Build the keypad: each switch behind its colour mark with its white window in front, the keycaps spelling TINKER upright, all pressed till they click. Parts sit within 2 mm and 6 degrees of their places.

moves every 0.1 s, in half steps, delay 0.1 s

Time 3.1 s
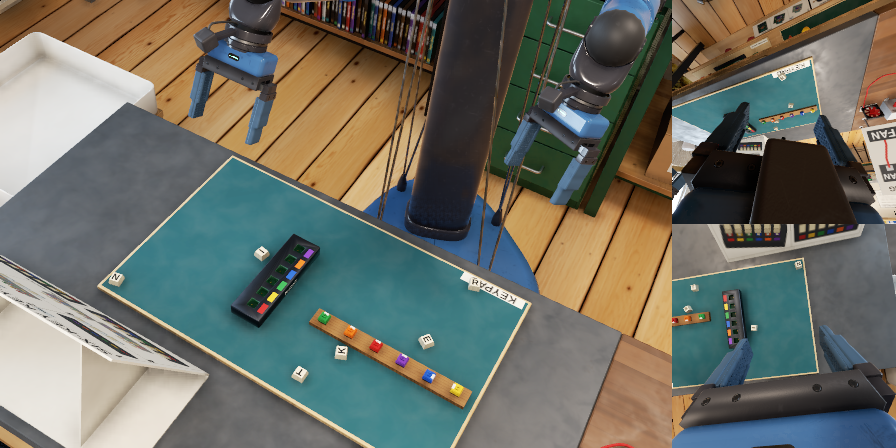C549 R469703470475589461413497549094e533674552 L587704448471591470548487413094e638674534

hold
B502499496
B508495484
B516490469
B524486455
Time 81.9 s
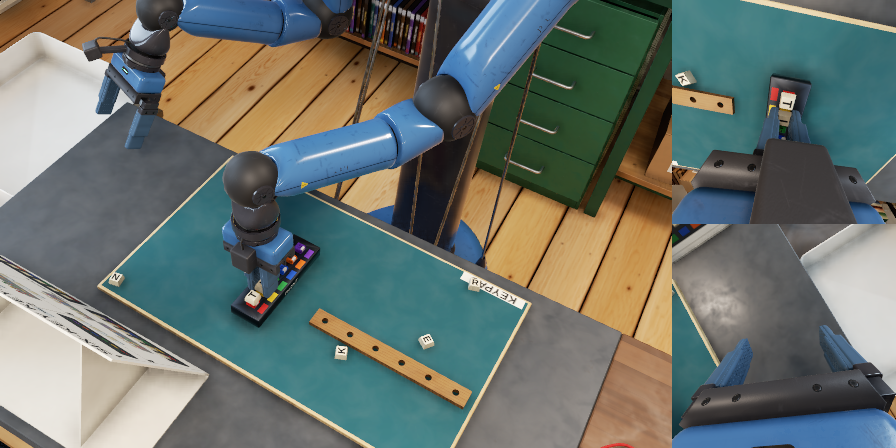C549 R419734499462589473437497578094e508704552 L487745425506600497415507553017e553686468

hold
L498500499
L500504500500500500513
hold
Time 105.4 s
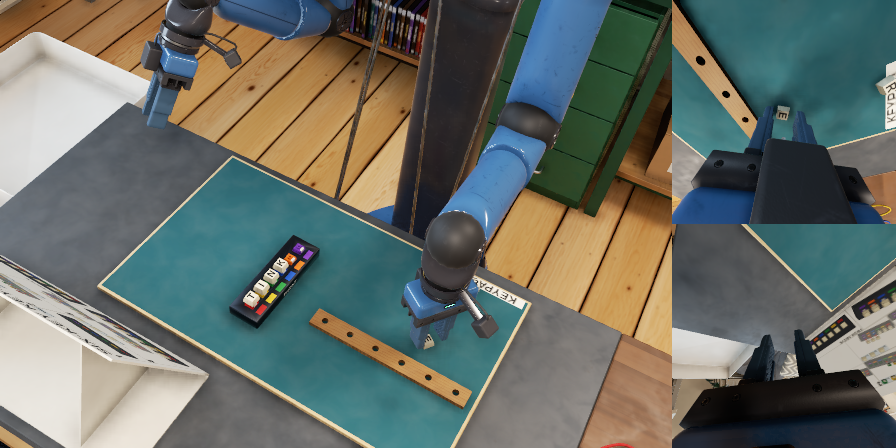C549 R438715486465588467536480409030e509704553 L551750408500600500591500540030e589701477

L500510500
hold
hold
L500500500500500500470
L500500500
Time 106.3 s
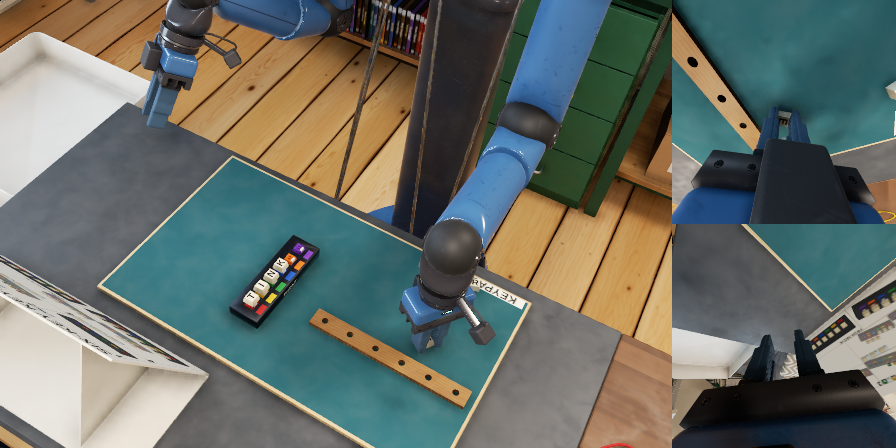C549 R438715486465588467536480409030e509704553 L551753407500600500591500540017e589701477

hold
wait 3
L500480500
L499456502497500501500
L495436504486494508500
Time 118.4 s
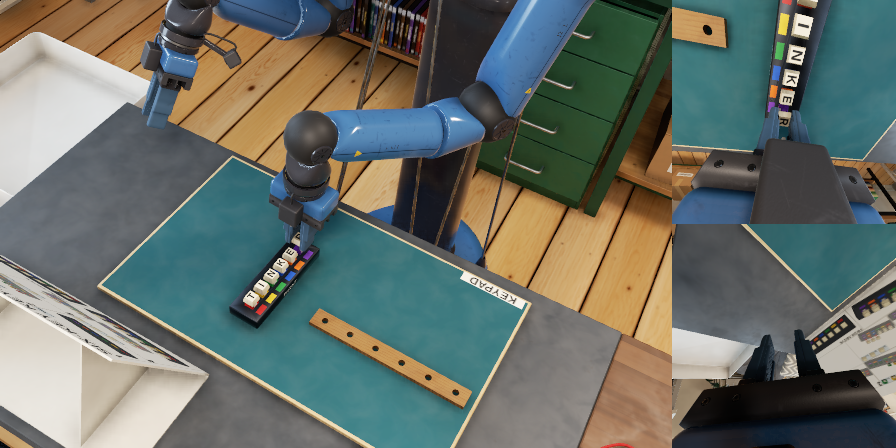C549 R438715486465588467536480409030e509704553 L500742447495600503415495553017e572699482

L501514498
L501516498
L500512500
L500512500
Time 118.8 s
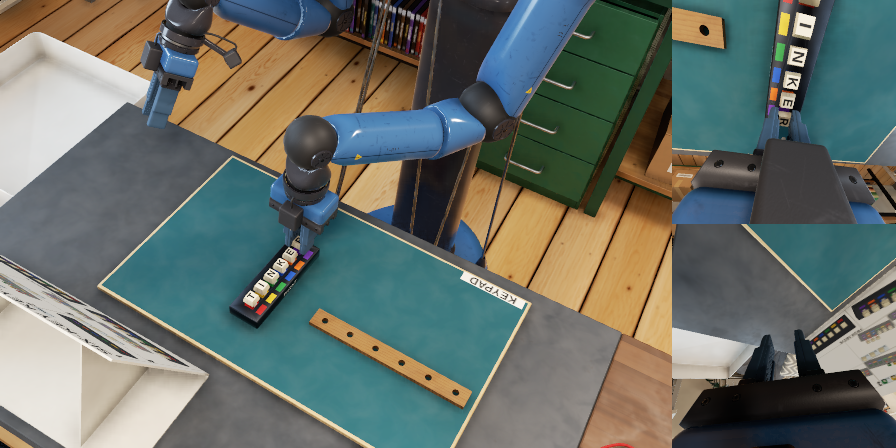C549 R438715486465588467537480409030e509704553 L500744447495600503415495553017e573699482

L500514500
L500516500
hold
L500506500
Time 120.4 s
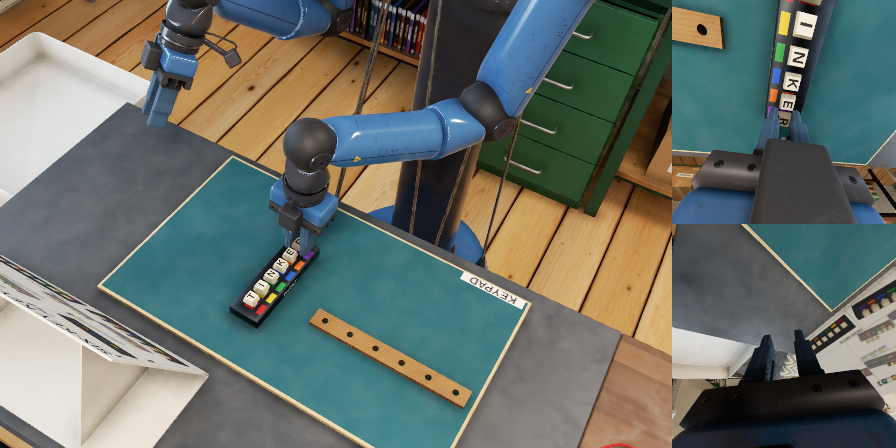C549 R438715486465588467537480409030e509704553 L500745447496600503415495553023e572699482

hold
hold
hold
L502488501
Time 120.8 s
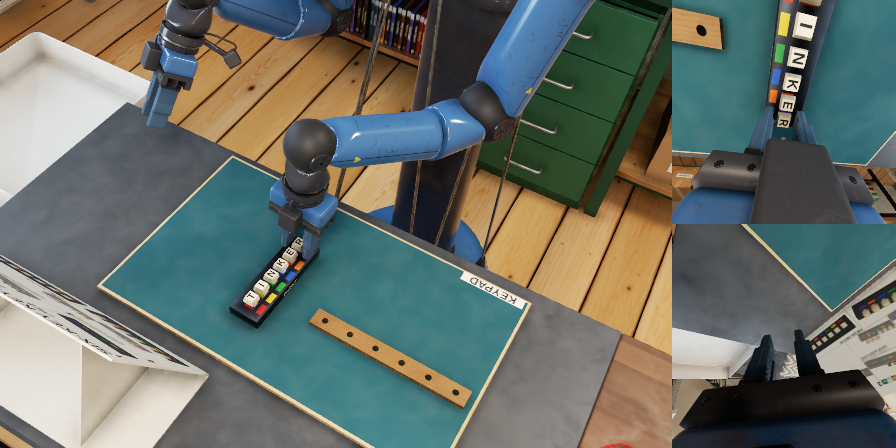C549 R438715486465588467536480409030e509704553 L500745446496600503415495553030e573699482

L502474501499500502500
L507458500496500507500
L518448497490498513540
L543446495484492523540
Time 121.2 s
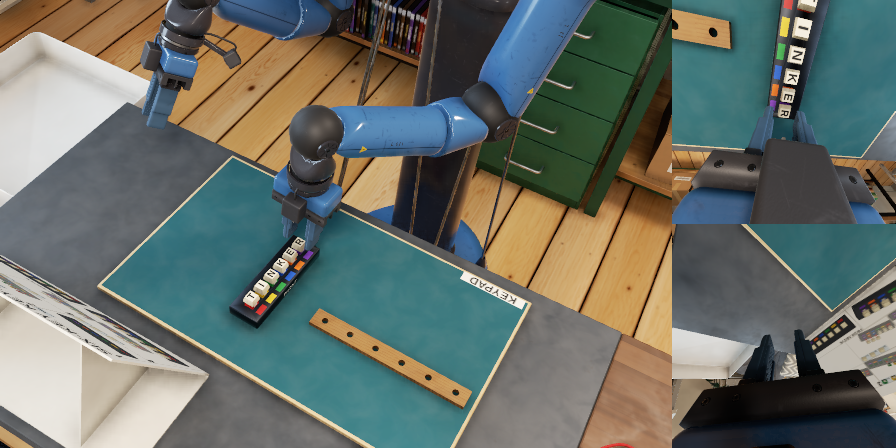C549 R438715486465588467536480409030e509704553 L501738446492600500416493553030e574699482

L567448494478488529540
L588456490477484530540
L597462486477480530540
L589470488480482525540
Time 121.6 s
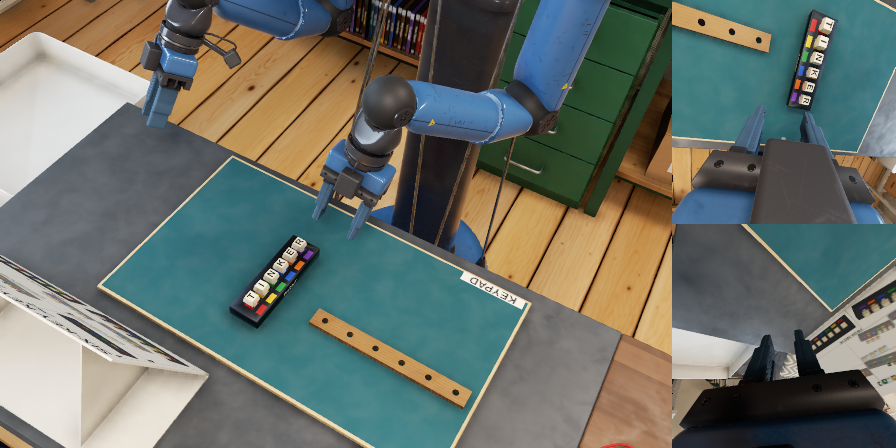C549 R438715486465588467537480409030e509704553 L517727444471594483413482546059e592703491

L571476491485484517528
L545486495491490511500
L521494496494494506500
L508498498
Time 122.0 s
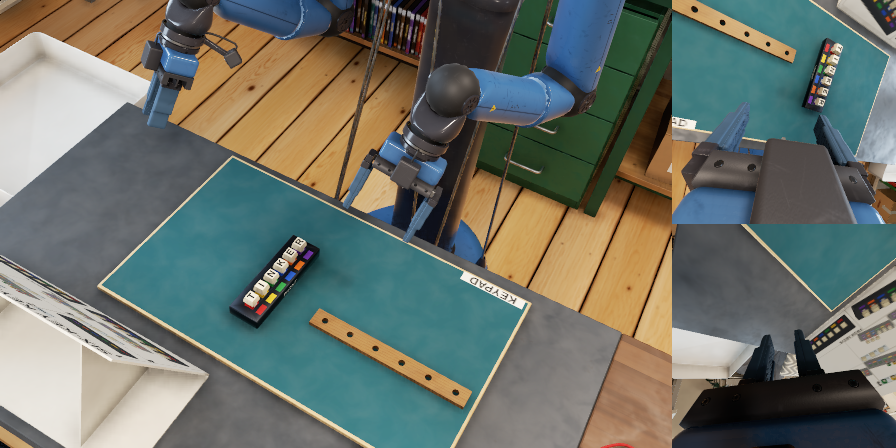C549 R439715486465588467537480409030e509704553 L530723442462588471412475540094e610703504

hold
hold
hold
hold
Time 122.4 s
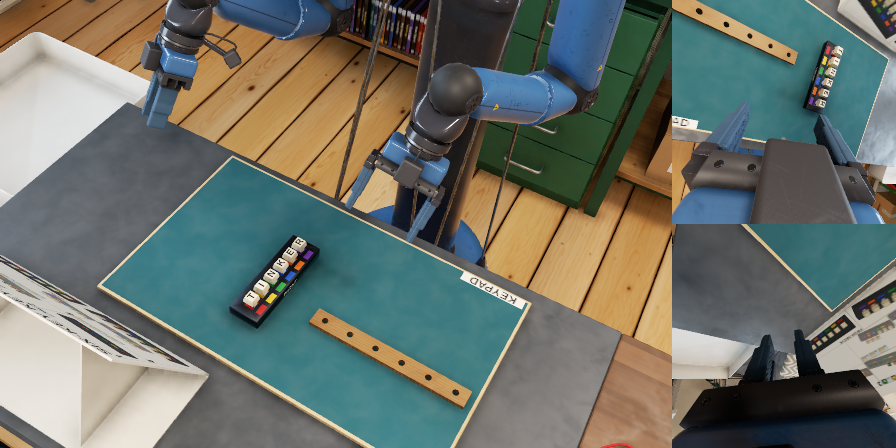C549 R438715486465588467536480409030e509704553 L531723442462588470411475539094e611702505

hold
hold
hold
hold
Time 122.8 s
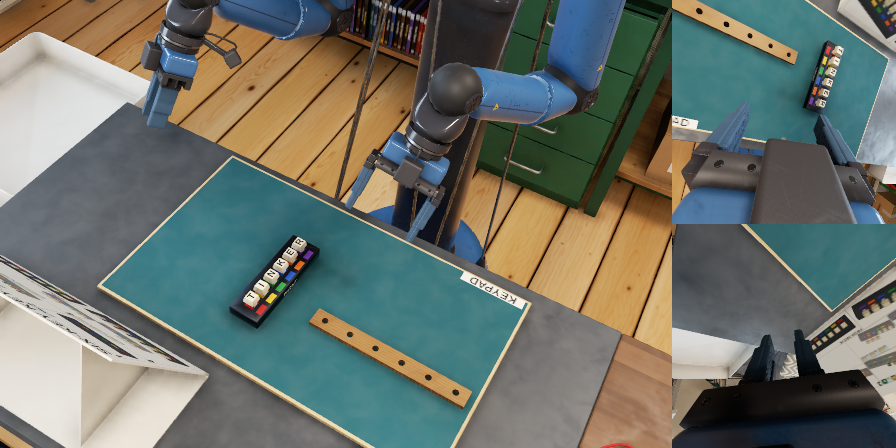C549 R438715486465588467536480409030e509704553 L531723442462588470411475539094e611702505

done
